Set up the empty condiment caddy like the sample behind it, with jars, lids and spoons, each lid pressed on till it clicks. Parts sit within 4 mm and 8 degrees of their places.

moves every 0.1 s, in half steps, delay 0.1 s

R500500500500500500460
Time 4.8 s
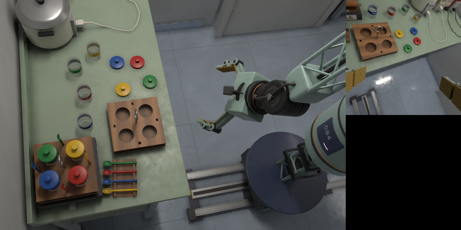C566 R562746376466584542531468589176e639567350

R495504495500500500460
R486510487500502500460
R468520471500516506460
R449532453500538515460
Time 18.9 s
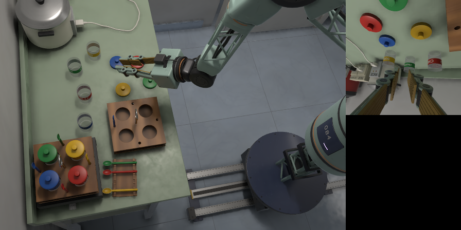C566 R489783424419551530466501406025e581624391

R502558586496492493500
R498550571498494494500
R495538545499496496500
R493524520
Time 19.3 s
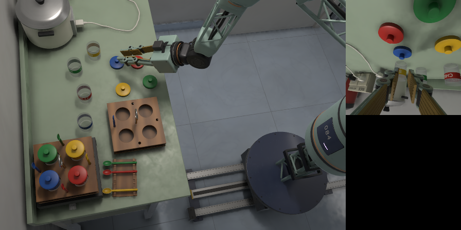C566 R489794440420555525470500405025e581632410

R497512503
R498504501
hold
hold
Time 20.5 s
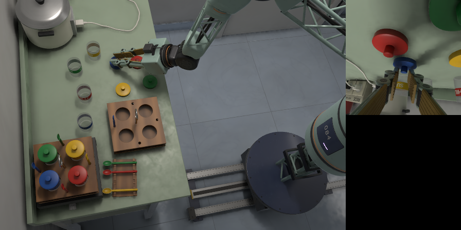C566 R481807444420555525471500404025e576646414

hold
R500500500
R500500500500500500483
hold
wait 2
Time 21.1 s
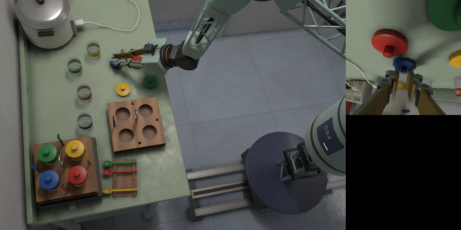C566 R481807444420555525471500404016e576646414

R500498500
R500488500
R497472495
R491452473
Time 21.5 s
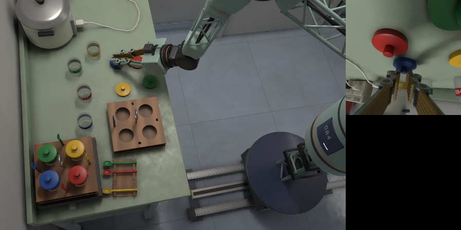C566 R481807444420555525471500404015e576646414

R483438449
R475438428
R470444415
R466452408
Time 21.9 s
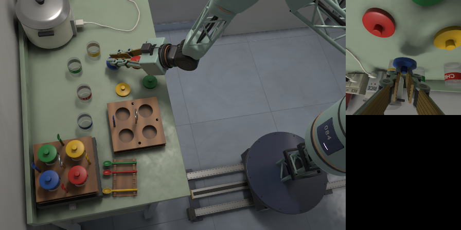C566 R477794433420555524471500404015e578633401

R467458403
R464468402
R464474400
R464480400
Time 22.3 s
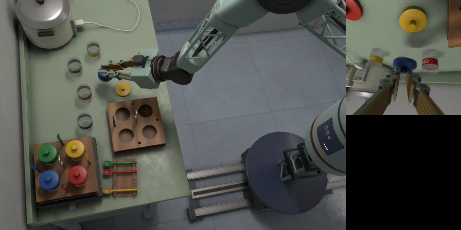C566 R470786413421555525470500405015e578628384

R466482399
R465484397
R465486397
R466490399
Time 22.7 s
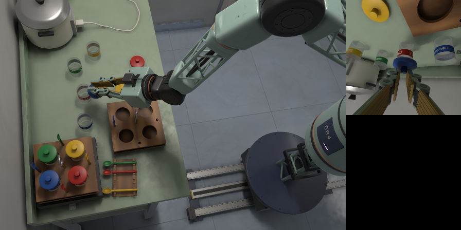C566 R463783392421556525470500405015e577627368

R465494404
R471506419498498501500
R480518439
R490524468499496502500
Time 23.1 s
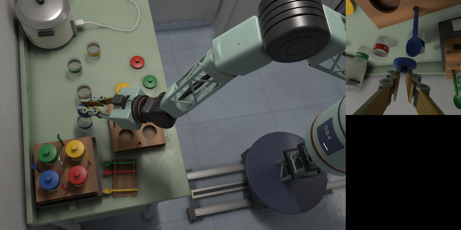C566 R456782374421556525470500405015e576630356

R495522489
R500512500
hold
hold
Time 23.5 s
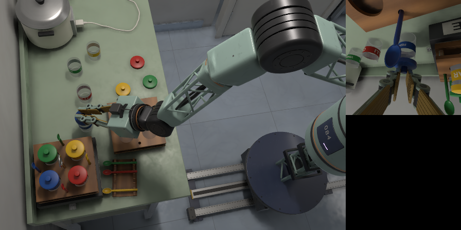C566 R456786371420555524472500404015e574633355

hold
hold
R500506500
R502510499
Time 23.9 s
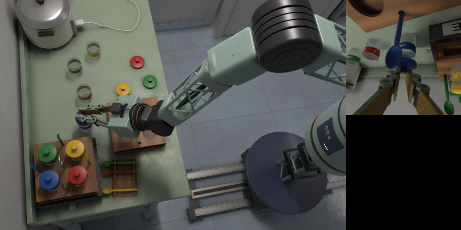C566 R456786371420555523472500404015e575633355

R502512499
R502512499
R500512500
R500512500
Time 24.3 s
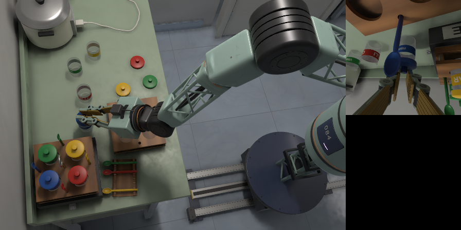C566 R456789371420555524471500404015e573635355

R500512500
R500514500
R500516500501500498500
R502516499
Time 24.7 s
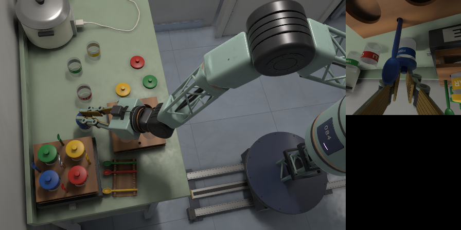C566 R456790371420555524471500404015e573637355

R502520499
R502526501
R504528501
R504530501
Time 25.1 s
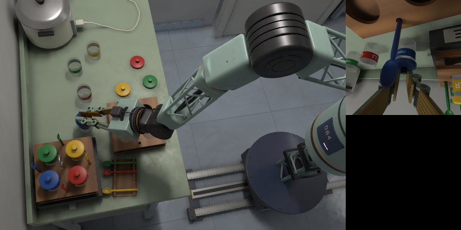C566 R455791371419553524471500404015e572638354

R498500501499500498500
hold
hold
hold
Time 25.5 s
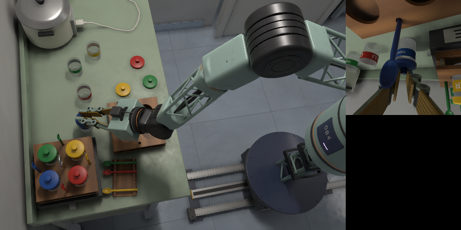C566 R455791371419554524471500404015e572638355

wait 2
R500488500
R502470499
R508440498500504500500
R513416495500508500500
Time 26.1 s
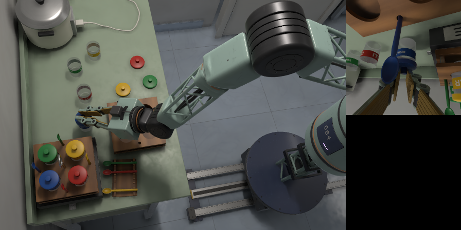C566 R455789371419554524471500404015e573636355

R521402486499512498500
R529400476499514498500
R540414455502516499500
R547434436502516501500
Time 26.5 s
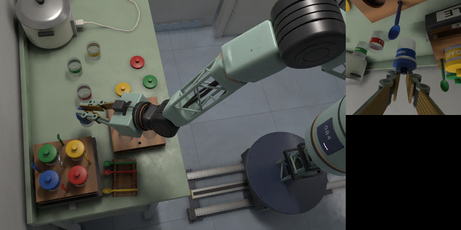C566 R460771368421555528466499406015e582621351

R558464423502516501500
R567488423502516499500
R576510441502516499500
R584530464502516499500
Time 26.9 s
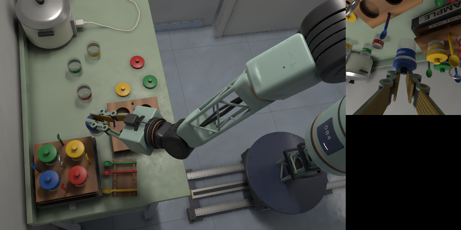C566 R473761353424554537456499410015e592612334

R585546501500514500500
R579552527500514500500
R564556541499512498500
R549554537501510498500
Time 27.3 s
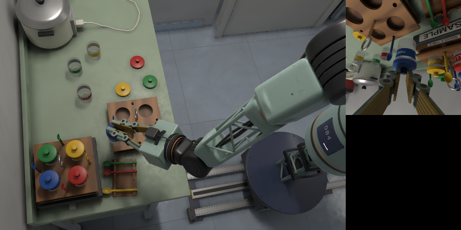C566 R490770354427553543448498415015e590615329

R526544522501508498500
R511530510
R502514501
hold
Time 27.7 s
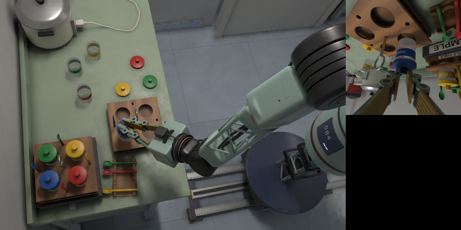C566 R495778358430554547444500417015e587620328

hold
hold
R501508502
R501516502
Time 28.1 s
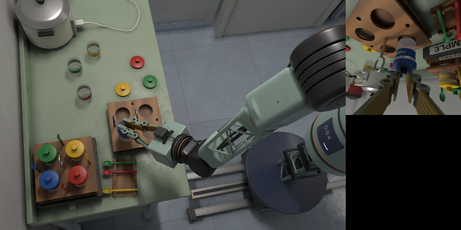C566 R495779358430554547444500417015e587620328

R501526502
R500530500
R500528500
R500524500
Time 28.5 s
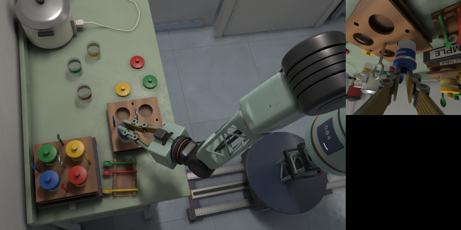C566 R495784358430554547444500417015e585624328

R500518500
R500510500
hold
R500502500
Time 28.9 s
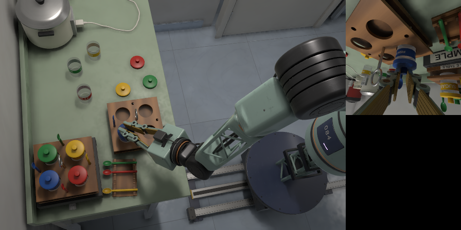C566 R495787358430554547444500417015e583627327

hold
hold
R500500500
hold
hold
hold
R500500500500500500510
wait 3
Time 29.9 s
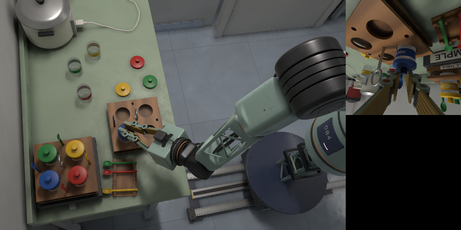C566 R495787358430554547444500417022e583627327

hold
hold
R502496499
R505486497
R514466492500498500500
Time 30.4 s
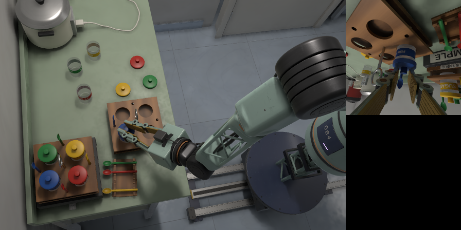C566 R495786358430554547444500417026e584626327

R530440490500494500500
R548426500500492500500
R557428522500490500500
R560452548500490500500
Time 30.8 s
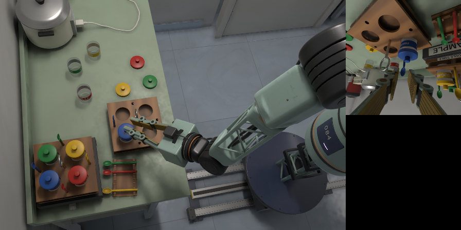C566 R504772359427553543449500414026e592612330

R557484576500488500500
R553510594502488501500
R548528603502488501500
R542536605500488500500
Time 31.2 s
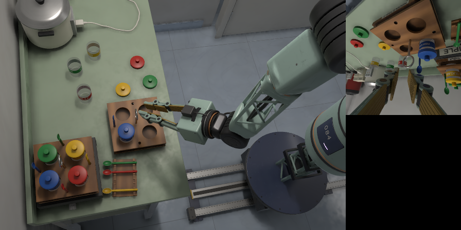C566 R515772376423553536457500410026e591610347

R537540604500488500500
R533544605500488500500
R529550602501488502500
R523550604501488502500
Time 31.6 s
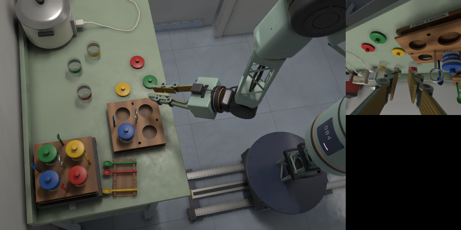C566 R522781397420553529465500406026e583618372

R515552599501488502500
R511554596500488500500
R503552584500490500500
R498544565500492500500
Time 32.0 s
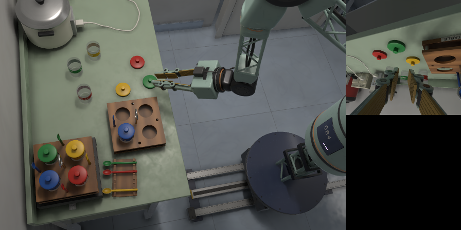C566 R524790414418552524472500404026e580627394

R495534536
R494520516
hold
R500502500
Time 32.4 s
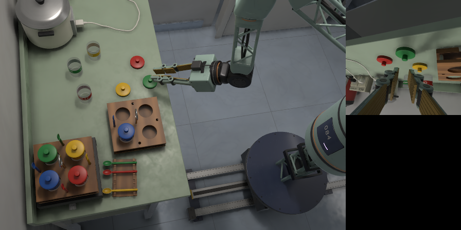C566 R523796421417552521475500403026e579635407

R500500500500500500500
hold
hold
R490518503
R481536505
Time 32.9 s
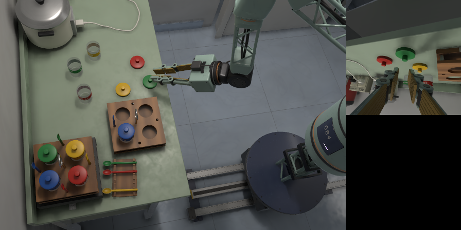C566 R523796421417552521475500403026e579635407

R473548507
R477544506
R483532505
R490522503
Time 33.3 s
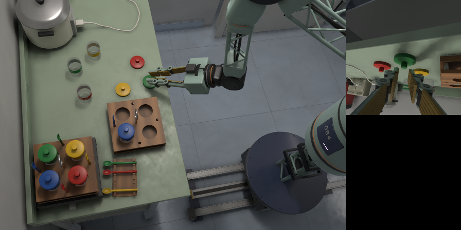C566 R518804423417552521475500403026e575643408

hold
hold
hold
R500500500499500498482
